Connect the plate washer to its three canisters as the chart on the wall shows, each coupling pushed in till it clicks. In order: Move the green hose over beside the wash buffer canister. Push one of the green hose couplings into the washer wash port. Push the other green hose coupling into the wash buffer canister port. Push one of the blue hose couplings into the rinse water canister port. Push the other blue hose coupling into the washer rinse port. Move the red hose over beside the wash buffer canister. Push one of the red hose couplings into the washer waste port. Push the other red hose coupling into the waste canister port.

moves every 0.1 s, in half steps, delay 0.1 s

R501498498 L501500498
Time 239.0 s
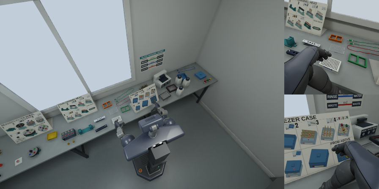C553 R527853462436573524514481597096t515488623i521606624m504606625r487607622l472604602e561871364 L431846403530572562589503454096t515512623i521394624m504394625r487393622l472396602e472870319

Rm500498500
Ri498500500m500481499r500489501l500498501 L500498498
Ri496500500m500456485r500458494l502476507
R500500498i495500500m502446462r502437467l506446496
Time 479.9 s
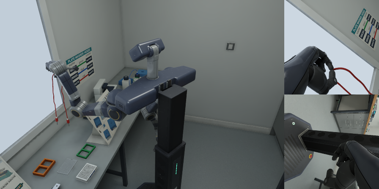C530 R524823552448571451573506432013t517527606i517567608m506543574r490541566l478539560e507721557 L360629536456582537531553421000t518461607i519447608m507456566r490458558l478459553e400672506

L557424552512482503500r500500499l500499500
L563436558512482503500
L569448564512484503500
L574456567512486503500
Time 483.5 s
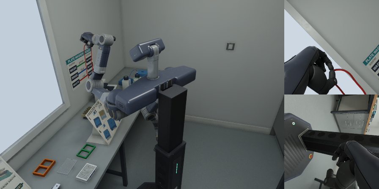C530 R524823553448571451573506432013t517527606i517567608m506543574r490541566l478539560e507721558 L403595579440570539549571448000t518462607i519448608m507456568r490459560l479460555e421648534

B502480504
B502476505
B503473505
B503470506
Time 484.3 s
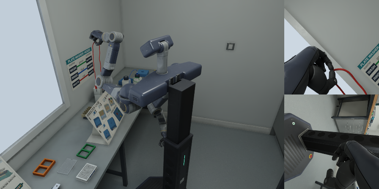C530 R537823571450571450575506434013t517527606i517567608m506543574r490541566l478539560e520721575 L415595593438570536550571450000t518462607i519448608m507456568r490459560l479460555e435648548

B505453509
B505450510
B505447511
B506445511
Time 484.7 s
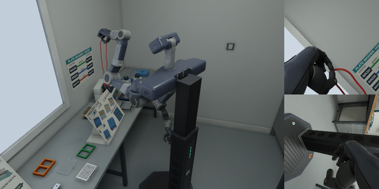C530 R549824587451571448577506436013t517527606i517567608m506543574r490541566l478539560e531721591 L426595607437570535552571451000t518462607i519448608m507456568r490459560l479460555e447648562

B506443511
B506440512
L503500499 B507438513
B507436513
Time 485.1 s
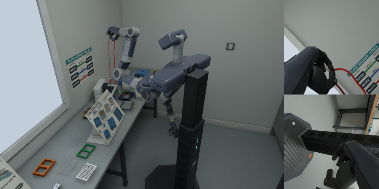C530 R562824608453571447579506439013t517527606i517567608m506543574r490541566l478539560e545721611 L439595623436570532553571453000t518462607i519448608m507456568r490459560l479460555e461648579

B507435513
B507433513
B508432513
B508431513
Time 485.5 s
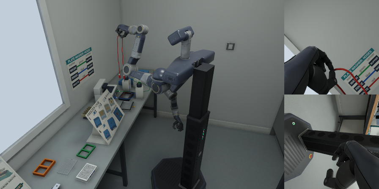C530 R576824632456571445581506442013t517527606i517567608m506543574r490541566l478539560e559721635 L453595642435570530555571455000t518462607i519448608m507456568r490459560l479460555e477648599

B508430514
B508429514
B508429514
B507429514
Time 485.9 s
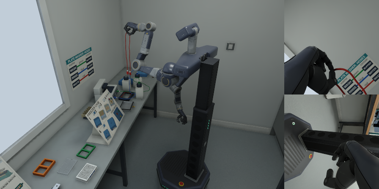C530 R590824658458570443584506446013t517527606i517567608m506543574r490541566l478539560e573721660 L466595663434570527557571458000t518462607i519448608m507456568r490459560l479460555e492648621

B507429515
B508429514
B508429514
B508430514
